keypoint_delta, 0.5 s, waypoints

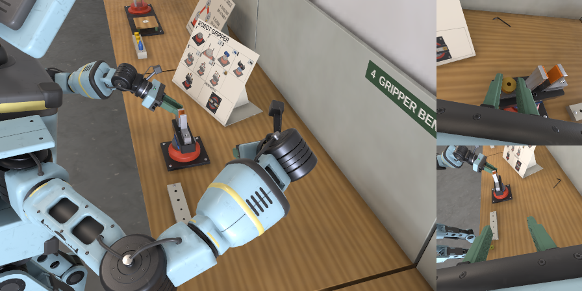R 77 569 691, -23 59 78, 96 -1 28, 60. L -134 785 1172, 82 57 -5, -6 -1 -100, 24. Base. Camera 938, 0 63 78, 100 -1 0

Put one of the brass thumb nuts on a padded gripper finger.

L501504499498502491499501511 B500500500
